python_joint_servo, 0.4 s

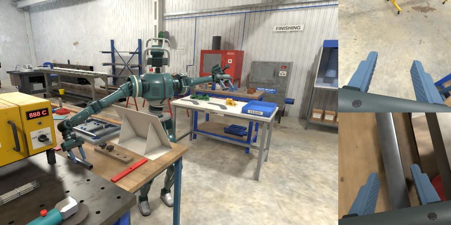R joints 7 66 8 49 -87 74 -73, 402 -666 26, 48 25 -84, 46 -89 0, 46. L joints 118 72 -93 116 -106 60 40, 535 290 396, 83 -17 -53, -19 -98 2, 49. Torso joints 433. Base. Camera 1560 -725 619, -84 46 -28, 48 88 2
right.servo_j([0.126, 1.145, 0.136, 0.854, -1.521, 1.290, -1.278])
right.gripper.move(0.046)
left.servo_j([2.055, 1.256, -1.618, 2.019, -1.842, 1.043, 0.702])
left.gripper.move(0.049)
torso.move(0.433)
base.move(0.000, 0.000, 0.000)

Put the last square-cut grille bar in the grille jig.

right.servo_j([0.130, 1.139, 0.132, 0.846, -1.523, 1.285, -1.286])
base.move(0.000, 0.000, 0.001)
